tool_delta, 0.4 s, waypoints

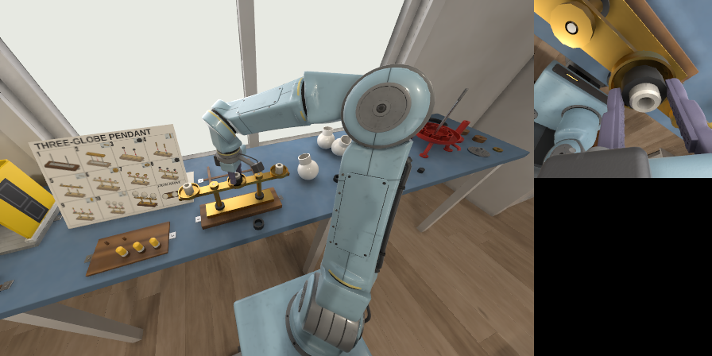R -105 395 409, 0 100 0, 25 0 97, 38. Base. Camera 1429, 0 69 72, 100 0 0

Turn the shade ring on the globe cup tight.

R514507501500500599480 B500500500
